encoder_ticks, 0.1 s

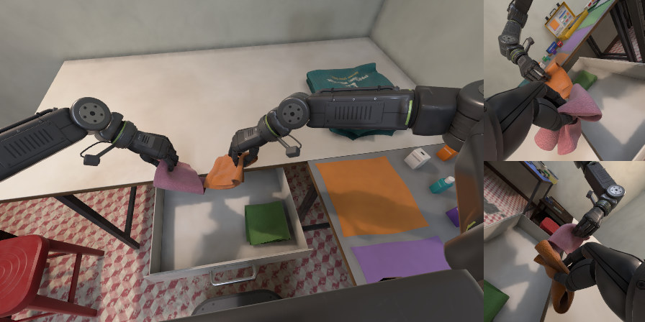R joints 85 45 -106 105 108 -35 -39, 464 -63 909, 1 10 -99, 10 99 11, 0, tips 18 35 103, 20 50 107, 3 46 104, -11 40 102, -23 42 92. L joints 71 50 -84 94 117 -61 -72, 476 137 909, 2 -11 -99, 21 97 -10, 4, tips 12 -33 104, 17 -51 105, 2 -49 106, -10 -43 102, -23 -45 92. Torso joints 732. Base. Head -9 54. Camera 126 -10 1392, 57 -9 -81, -15 -99 0
3020,2564,848,3247,3278,1652,1602,0,18,35,103,20,50,107,3,46,104,-11,40,102,-23,42,92,2853,2619,1093,3121,3374,1353,1231,4,12,-33,104,17,-51,105,2,-49,106,-10,-43,102,-23,-45,92,732,0,0,2048,1950,2666

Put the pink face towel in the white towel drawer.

3022,2547,836,3266,3258,1642,1610,0,17,61,89,16,29,97,4,39,101,-11,40,102,-23,42,92,2845,2695,1069,3244,3316,1424,1324,0,17,-62,89,17,-34,98,4,-38,101,-10,-40,101,-23,-45,92,733,0,0,2048,1950,2666
